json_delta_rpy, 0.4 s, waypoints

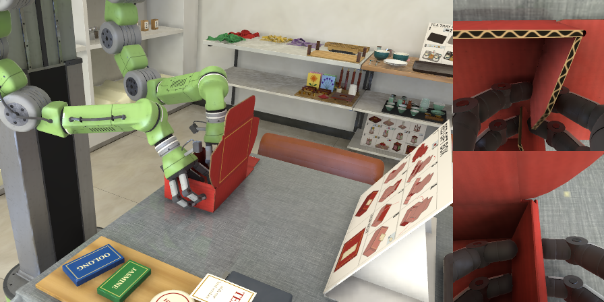R 537 -68 23, 68 -2 -73, 2 -100 5, 14, tips 17 -16 129, 18 14 127, -18 15 128, -18 -20 133. L 490 116 20, 19 0 -98, -3 100 0, 0, tips 20 10 145, 18 -2 141, -18 -9 144, -18 6 143. Base. Camera 948 -790 551, -40 81 -42, 88 47 6

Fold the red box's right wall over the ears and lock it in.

{"right": {"position": {"x": 1.7, "y": -1.1, "z": 4.5}, "rotation": {"roll": 10.3, "pitch": -0.6, "yaw": 0.0}, "grip": 0.00, "thumb": {"thumb_x": 0.9, "thumb_y": 16.0, "thumb_z": -10.4}, "index": {"index_x": 0.0, "index_y": -21.3, "index_z": -14.1}, "middle": {"middle_x": 0.0, "middle_y": -21.8, "middle_z": -15.1}, "ring": {"ring_x": 0.0, "ring_y": 27.0, "ring_z": -21.6}}, "left": {"position": {"x": -3.5, "y": 3.4, "z": -13.7}, "rotation": {"roll": 0.2, "pitch": 1.0, "yaw": -0.1}, "thumb": {"thumb_x": 0.8, "thumb_y": -17.2, "thumb_z": -8.8}, "index": {"index_x": 0.0, "index_y": 20.9, "index_z": -11.7}, "middle": {"middle_x": 0.0, "middle_y": 17.1, "middle_z": -7.8}, "ring": {"ring_x": 0.0, "ring_y": -16.0, "ring_z": -7.6}}, "base": {"forward": 0.0, "left": 0.1, "turn_left": 0.0}}
